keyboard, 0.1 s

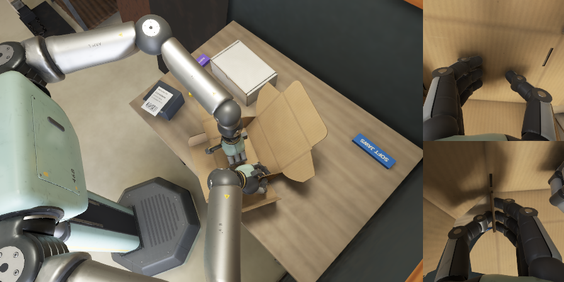R 74 897 246, 54 80 25, -37 -4 93, 0, tips 0 -9 144, 23 7 147, 0 6 146, -23 5 145. L -23 947 361, 0 100 0, -33 0 94, 38, tips 0 30 145, 23 -26 146, 0 -26 147, -23 -26 147. Base. Camera 967, -10 91 40, 99 11 0

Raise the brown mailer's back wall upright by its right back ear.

R> a5 f4 s2 k1 j3 L> z8 thumb 0 -1 0
